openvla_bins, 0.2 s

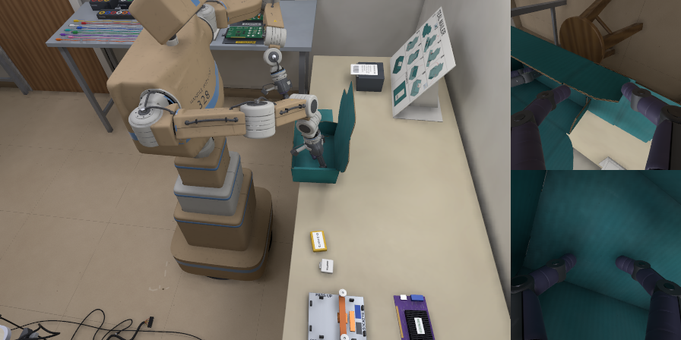R 236 -28 1288, 27 55 79, -34 -71 61, 44, tips 0 -30 145, 0 30 145. L 149 -227 1384, 35 88 32, 0 -35 94, 58, tips 0 38 146, 0 -37 147. Base. Camera 1822, -9 -62 -78

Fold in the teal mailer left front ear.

128 128 128 128 128 128 58 128 128 128 128 128 128 137 140 117 126 130 133 117 128 128 128 128 128 128 128 128 128
